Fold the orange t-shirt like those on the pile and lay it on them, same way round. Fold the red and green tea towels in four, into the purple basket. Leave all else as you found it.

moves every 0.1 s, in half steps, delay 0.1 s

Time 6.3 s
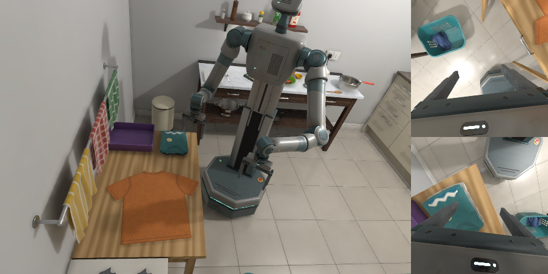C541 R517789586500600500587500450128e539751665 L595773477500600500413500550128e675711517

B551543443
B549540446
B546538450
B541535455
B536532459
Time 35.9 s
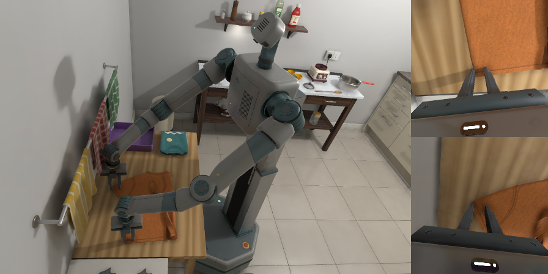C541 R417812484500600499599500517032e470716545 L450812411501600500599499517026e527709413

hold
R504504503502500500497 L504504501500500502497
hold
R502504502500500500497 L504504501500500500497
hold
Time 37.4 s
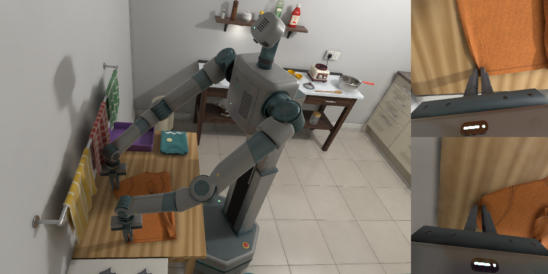C541 R417812484500600499599500517011e470716545 L450812411500600500599500517004e528709413

R504504503502500500497
hold
R504504503500500500497
R504504503500500500500
L504502501
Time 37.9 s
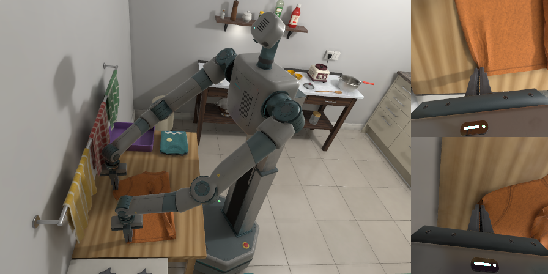C541 R417812484500600500599500517004e470716545 L450812411500600499598500517004e528709412

hold
hold
R504504503500500500507 L504504501
hold
R504502503500500500507
R504504503
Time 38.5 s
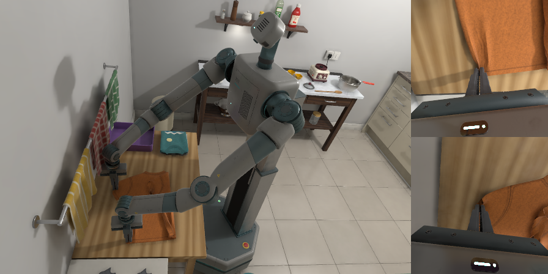C541 R417812484499600499599501517004e470716545 L450812411500600499598500517004e528709412

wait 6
R506498503500500500492 L504500501500500500497
R509494504500500502500 L506498501
R513486504499500504500 L508494501502500502500
R515476505499500506500 L510490502
R521468506499500508500 L512484502499500504500
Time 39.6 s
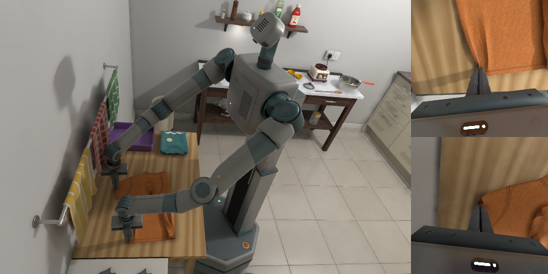C541 R418811484498600499599502517003e470717548 L450812411499600500598501517002e529710411

R525462506499500508500 L514480502499500506500
R532458506498498510500 L516478503499500506500
R533456506500498510500 L518478503501500506500
R537458507500498512500 L518478503
R537460507498500512500 L518480501499498506500
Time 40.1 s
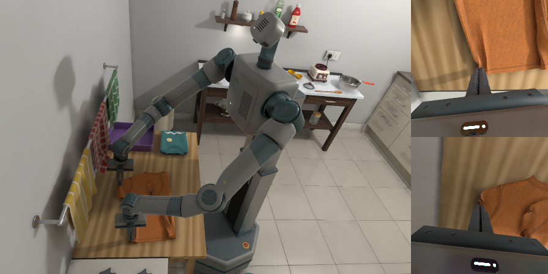C541 R424803485491600499598509518003e471719559 L453808411496600499598504517002e535710404

R539462509498500510500 L518480503499500506500
R543462508499500508500 L520480503499500508500
R545462510499500508500 L521480506499500508500
R547462508498500510500 L522482504498500510500
R549466511498500510500 L524482504498500510500
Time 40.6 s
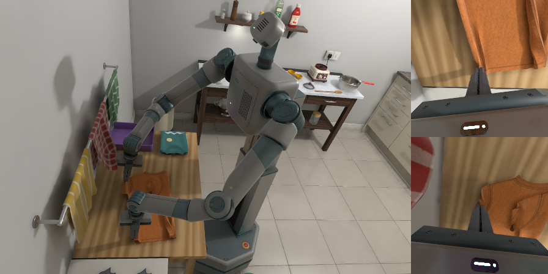C541 R433794487482598497597518518003e472721570 L457804412490599498598510518002e544711396

R549466509499500508500 L524484504500500510500
R551470509499500508500 L524484504501500508500
R551474511499500508500 L523486506499500508500
R551480511498500510500 L523488506498500510500
R551486509499500508500 L525492506498500510500
